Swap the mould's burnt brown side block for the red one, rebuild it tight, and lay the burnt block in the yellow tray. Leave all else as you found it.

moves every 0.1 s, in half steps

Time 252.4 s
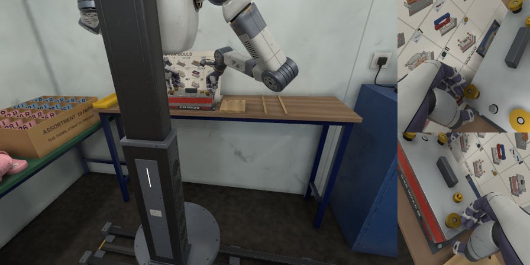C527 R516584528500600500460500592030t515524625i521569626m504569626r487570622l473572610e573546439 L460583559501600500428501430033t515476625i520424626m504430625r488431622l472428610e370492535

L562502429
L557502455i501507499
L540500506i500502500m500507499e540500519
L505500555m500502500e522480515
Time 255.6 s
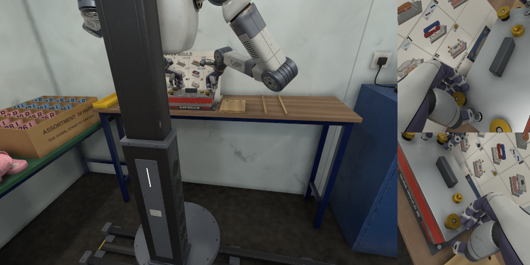C527 R516584528500600500460500592030t515524625i521569625m504569626r487570622l473572610e573546439 L466584553500600500428500430031t514475625i521430626m504428626r487426622l472428610e373495536

L541500504t501500500i500502499m500507498
L505500555m500502499
L468500576
L455500560i500499500m500499500
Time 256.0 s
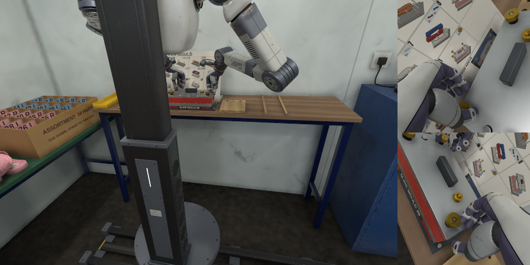C527 R516584528500600500460500592030t515524625i521569625m504569626r487570622l473572610e573546439 L466584561501600499428500431031t524477625i521432625m504431625r488431622l472428610e377494538

L466500535
hold
hold
Lt479497499
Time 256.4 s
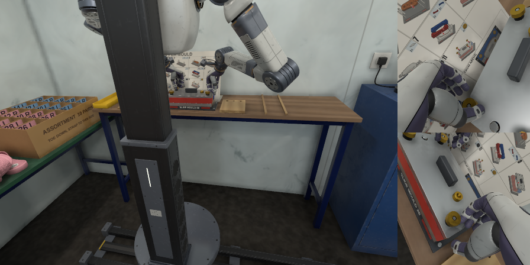C527 R516584527500600500460500592030t515524625i521570626m504569626r487570622l473572610e573546439 L465584563501600499428500431033t531479625i521431625m504431625r488431622l472428610e375493537

Lt480496499
Lt475495498
R497502503 Lt476495498
R494502506 Lt475494498
